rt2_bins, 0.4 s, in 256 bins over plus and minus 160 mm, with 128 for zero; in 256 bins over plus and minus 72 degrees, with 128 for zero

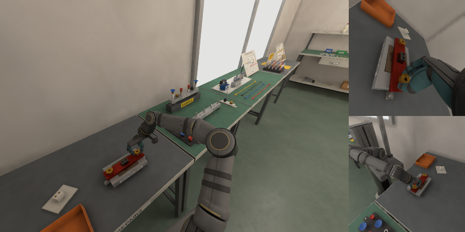R 507 19 72, 1 -1 -100, 35 94 -1, 21, tips 12 21 104, 18 54 105, 4 56 105. Base. Camera 13 110 625, 69 -44 -58, -54 -84 0

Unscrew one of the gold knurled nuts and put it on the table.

0 128 128 129 128 128 200 237 128 128 128 128 128 128 128 128 128 128 128 128
